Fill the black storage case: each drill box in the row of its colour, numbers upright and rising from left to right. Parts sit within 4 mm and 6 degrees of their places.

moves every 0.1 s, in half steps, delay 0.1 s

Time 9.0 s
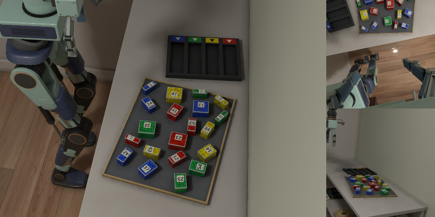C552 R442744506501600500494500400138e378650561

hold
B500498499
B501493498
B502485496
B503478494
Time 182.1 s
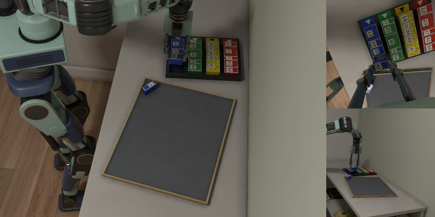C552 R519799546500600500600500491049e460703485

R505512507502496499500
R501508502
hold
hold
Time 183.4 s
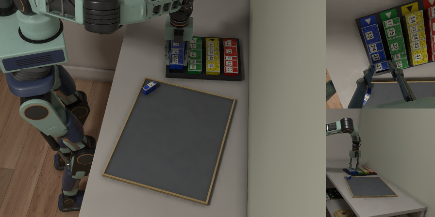C552 R520809548500600500600500494049e464705488

R500508500499500498500
hold
R500502500
hold
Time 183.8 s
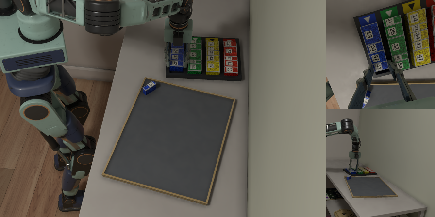C552 R520811548501600500600499494049e465706488

R500502500500500500510
R500502500500500500505
hold
hold
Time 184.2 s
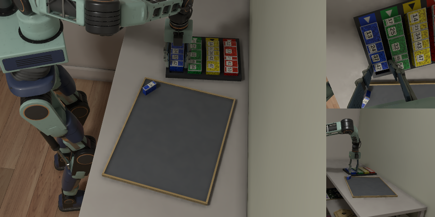C552 R520812548500600500600500494055e465707488

R500498500
R500484500
R498470501500502500500
R494464494500516500500
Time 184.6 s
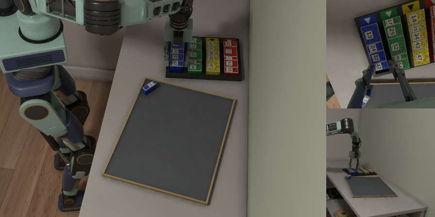C552 R520809548500600500600500494054e464706488

R487464486500534500500
R480468477500554500500
R474476473500568500508
R473482471500572500500
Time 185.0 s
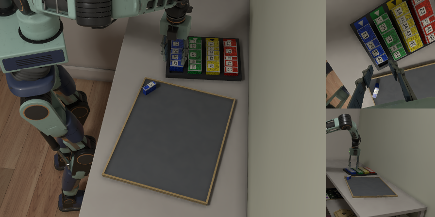C552 R516802544501600500593499464054e460699487

R471488472500572500500
R473492471502572499500
R473494471503572501500
R473496471501572502500
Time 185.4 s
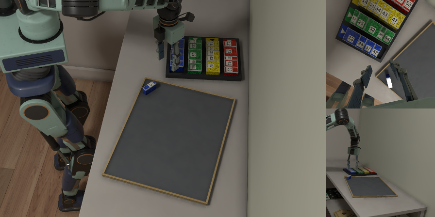C552 R510800538501600500561499421062e452691486

R472498474501572502500
R473500471500574500500
R473500471500574500500
R472502469500574500500
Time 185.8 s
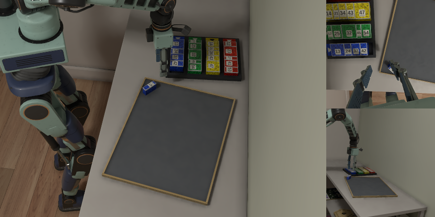C552 R505799532501600500511500401062e445684486

R471504472501572502500
R473504471501572502500
R474506473500572500500
R474510473500570500500
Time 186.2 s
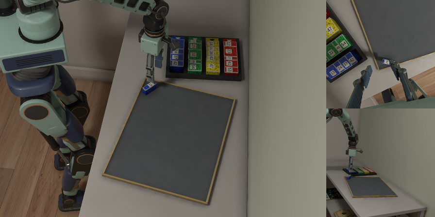C552 R499800526500600500457500409062e440677488

R474512475500562500500
R483512482500544500500
R490510491500524500500
R497510497
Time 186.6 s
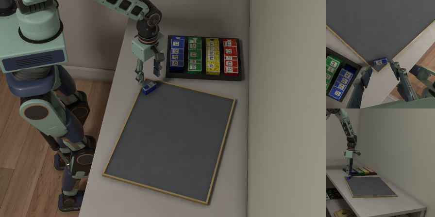C552 R494803521501600500426501433062e436673491

R500506500
hold
R500502500
hold
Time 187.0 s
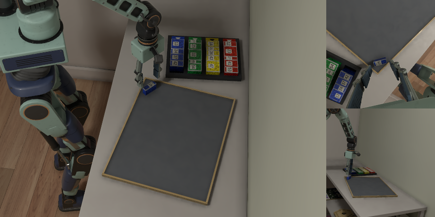C552 R494804521501600500425501434062e437673491

hold
hold
R500512500
R500524500
R500528500
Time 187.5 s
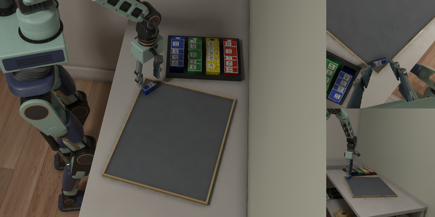C552 R494805521501600500425501434062e438674491

R501524502500500500492
R500518500
R502510499
hold
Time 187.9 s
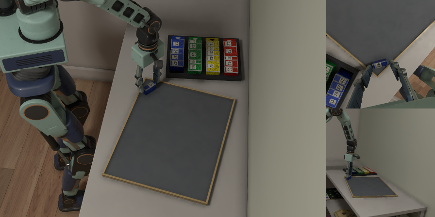C552 R494810521500600500425501434057e441677490

hold
R498500501500500500489
hold
hold
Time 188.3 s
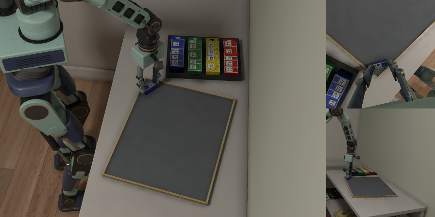C552 R494811521500600500425501434050e442677490

hold
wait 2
R500484500
R500468500
R502458499500496500500
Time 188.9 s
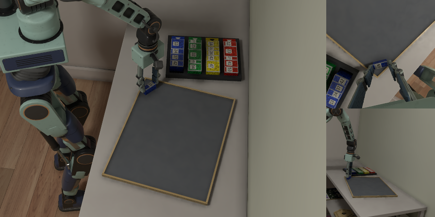C552 R494809521501600500425501434049e441676490

R505456502501488502500
R514462510501468502500
R520474516500448500500
R525482519500436500500
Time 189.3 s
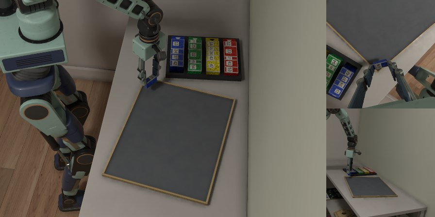C552 R496800522500600500433500426049e436673490

R526486521500430500500
R526490521500430500500
R526494521500430500500
R526496521500430500500
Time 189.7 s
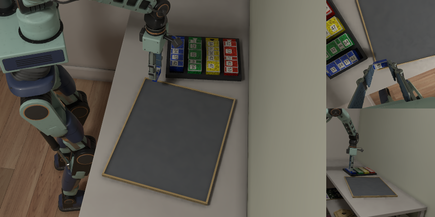C552 R501797526500600500477500403049e439678487

R528498520500430500500
R526498521502432499500
R526500521502432499500
R525500519499432498500
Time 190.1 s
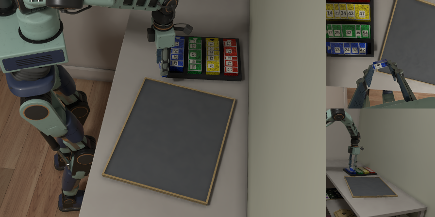C552 R507796531500600501529501404049e444685485

R526502521499432498500
R526504521500430500500
R526504521500430500500e528538495
R526506521499430498500
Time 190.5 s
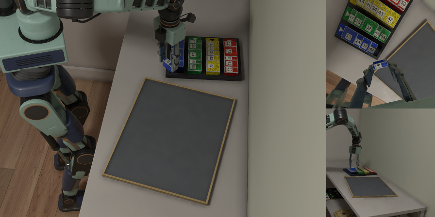C552 R512797535500600501572501431049e450691484

R524510521499432498500
R524512519500436500500
R522514516500444500500
R517514511499460498500
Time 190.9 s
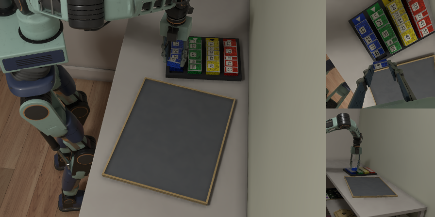C552 R517799539500600500597500475049e456699484

R506512506499478498500
R503508503
R500506500500498500500
R500504500
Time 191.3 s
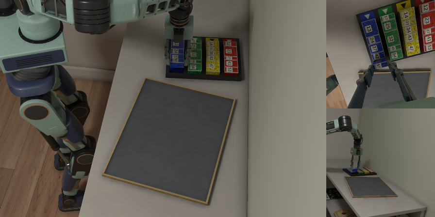C552 R520801541501600500600499494049e459702484

hold
hold
R497508499501500502500
R497516499
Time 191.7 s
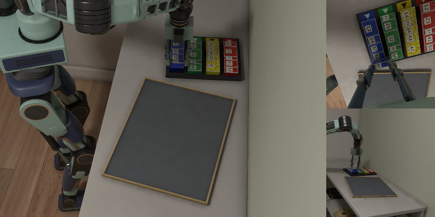C552 R520802541501600500600499495049e459702484

R497522499
R500526500
R501528502
R501526502
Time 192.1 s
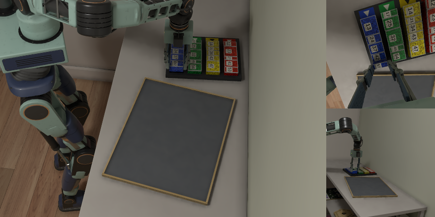C552 R519807541500600500600500495049e460704484

R499522503
R500518500e506500506
hold
hold
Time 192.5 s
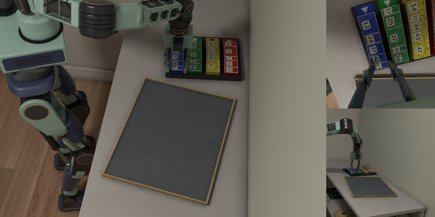C552 R519811541500600500600500495049e461706485

R500502500500500500510
R500502500500500500504
hold
hold
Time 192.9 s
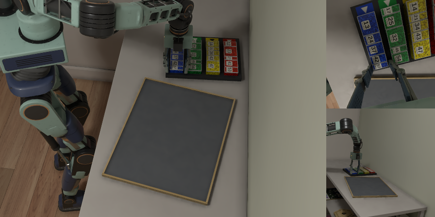C552 R519812541500600500600500495054e462706485

R500496500
R500482500
R500464500
R497440499
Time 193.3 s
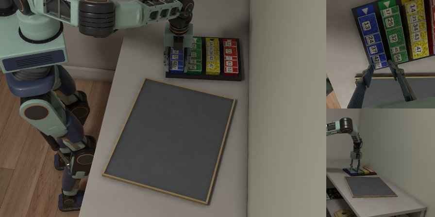C552 R519809541500600500600500495053e461705485

R492418501
R473410501
R451412504500500500540
R429426503501500502540
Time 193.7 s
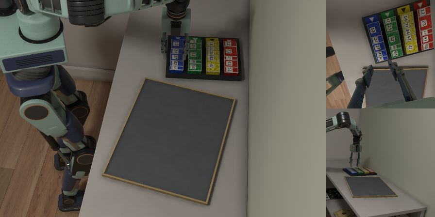C552 R515792541500600500600500495053e455696485

R417442505501500502540
R417462505501500502540e438466485
R425474505501500502540e445476487
R446488502501500502540e461486490
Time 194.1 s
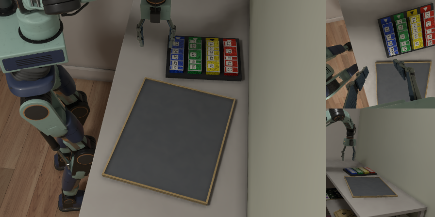C552 R498780542501600500600499495094e441685482

R463496502501500502537e477492493
R481500500
R494500500
hold
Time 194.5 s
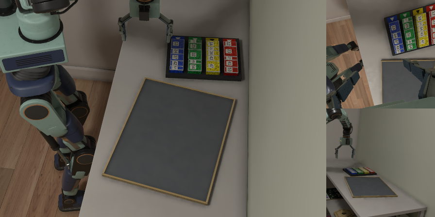C552 R492779542501600501600499495138e434682481

hold
hold
hold
hold
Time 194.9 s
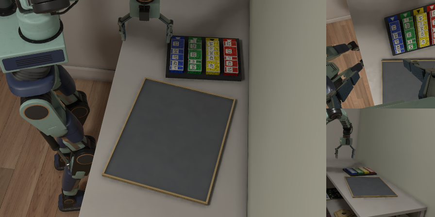C552 R492779542500600501600500495138e434683481

hold
hold
hold
hold
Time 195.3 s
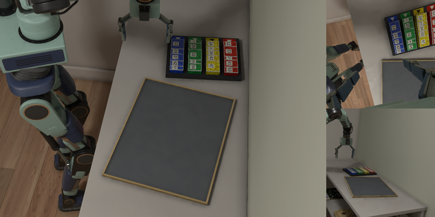C552 R492779542500600501600500495138e434683481

done
